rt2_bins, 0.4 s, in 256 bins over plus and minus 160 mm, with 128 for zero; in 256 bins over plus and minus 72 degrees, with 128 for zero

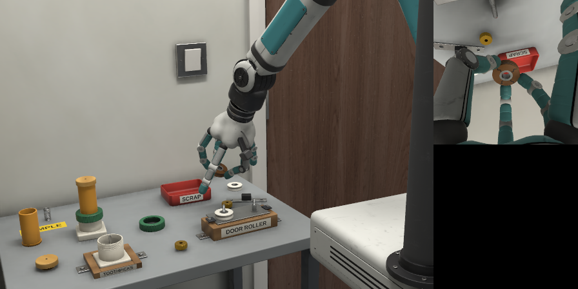R 590 197 111, 43 16 -89, 76 47 45, 35, tips 0 -25 146, 96 -31 142, 15 21 147, -15 21 146, -92 -30 144. Base. Camera -524 627 499, 90 -34 -27, -36 -93 -3

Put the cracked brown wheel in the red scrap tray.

0 183 148 113 113 146 154 223 128 128 128 125 129 129 128 128 128 128 128 128 129 129 129 128 128 128
